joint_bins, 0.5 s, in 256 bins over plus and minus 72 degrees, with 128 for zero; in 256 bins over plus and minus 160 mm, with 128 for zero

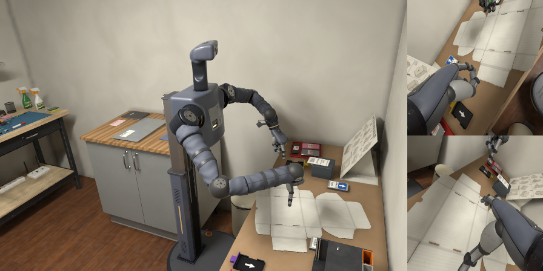R joints 48 29 -52 81 84 -78 -63, 522 -92 933, 0 0 -100, -15 99 0, 96, tips 15 -35 107, 21 129 108, 4 129 109, -13 130 105, -30 122 87. L joints 25 71 -46 135 50 -67 35, 372 244 974, -17 8 -98, -89 40 19, 0, tips 33 -78 95, 29 -110 121, 5 -40 64, -9 -38 58, -22 -37 55. Torso joints 799. Base. Camera 730 -1289 1789, -43 81 -41, 89 44 -7

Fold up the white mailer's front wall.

124 110 122 97 124 136 102 255 128 130 129 128 125 129 128 126 129 128 125 130 128 128 128 122 119 122 127 111 131 130 0 128 128 128 128 128 128 128 128 128 128 128 128 128 128 128 128 128 128 128
